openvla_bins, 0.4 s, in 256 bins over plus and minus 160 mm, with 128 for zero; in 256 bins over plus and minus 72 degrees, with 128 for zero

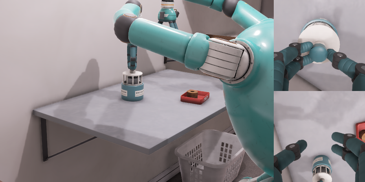R 132 -229 1700, -2 96 29, 78 20 -60, 41, tips 0 -30 145, 12 28 147, -12 28 147. L -19 -104 1548, -1 96 29, 6 29 -96, 18, tips 0 18 144, 12 -18 146, -12 -15 145. Base. Camera 1206, 2 -96 -28

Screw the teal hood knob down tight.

128 128 128 128 128 128 82 128 128 128 128 128 128 128 128 128 128 126 128 128 110 122 53 128 141 132 128 117 131 128 118 130 128 128 128
